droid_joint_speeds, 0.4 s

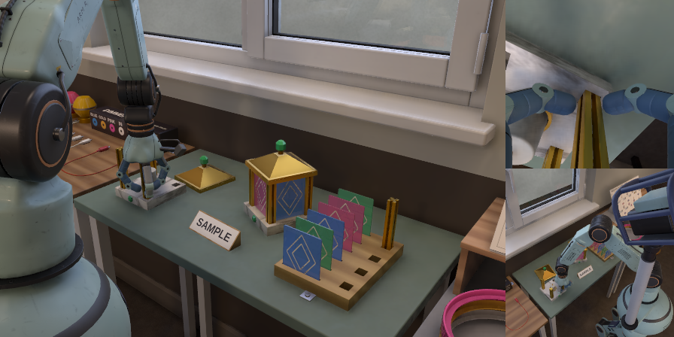R joints -35 41 108 -9 25 -137, 363 279 36, -1 0 -100, -100 0 1, 27, tips 0 -22 132, 19 10 132, -19 11 132. Torso joints 277. Base. Camera -244 -575 547, 69 60 -41, 65 -76 -1

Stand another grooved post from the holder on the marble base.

[-0.03, -0.35, 0.06, 0.08, 0.29, -0.07, 0.79, 0.000, 0.000, 0.000, 0.000, 0.000, 0.000, 0.000, 0.000, 0.000, 0.001, 0.000, 0.000, 0.000]
